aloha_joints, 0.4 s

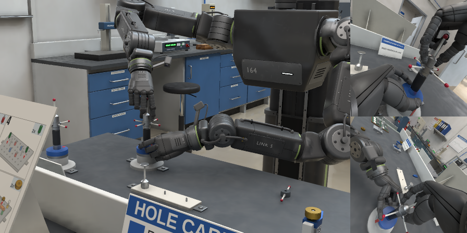R joints 113 55 -122 115 86 -37 17, 500 -158 138, 1 0 -100, 71 70 1, 6, tips 1 25 104, 25 51 105, 5 37 63, -8 35 53, -18 33 48. L joints 30 11 -52 93 40 -31 64, 499 -152 56, -11 -91 -41, -99 13 -2, 22, tips 17 -15 105, 17 -63 105, 5 -37 61, -8 -34 54, -18 -33 49. Torso joints 692. Base. Camera 1348 604 416, -76 -60 -24, -62 78 1
[0.519, 0.192, -0.901, 1.617, 0.690, -0.546, 1.125, 0.27, 0.017, -0.015, 0.105, 0.017, -0.063, 0.105, 0.005, -0.037, 0.061, -0.008, -0.034, 0.054, -0.018, -0.033, 0.049, 1.977, 0.967, -2.135, 2.010, 1.497, -0.638, 0.299, 0.08, 0.001, 0.025, 0.104, 0.025, 0.051, 0.105, 0.005, 0.037, 0.063, -0.008, 0.035, 0.053, -0.018, 0.033, 0.048, 0.692, 0.000, 0.000, 0.000]

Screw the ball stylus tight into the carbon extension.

[0.522, 0.183, -0.910, 1.591, 0.693, -0.555, 1.124, 0.26, 0.013, -0.016, 0.105, 0.013, -0.063, 0.105, 0.005, -0.037, 0.061, -0.008, -0.034, 0.054, -0.018, -0.033, 0.049, 1.975, 0.965, -2.134, 2.003, 1.505, -0.637, 0.290, 0.00, 0.015, 0.038, 0.103, 0.018, 0.035, 0.100, 0.005, 0.037, 0.063, -0.008, 0.035, 0.053, -0.018, 0.033, 0.048, 0.691, 0.000, 0.000, 0.000]
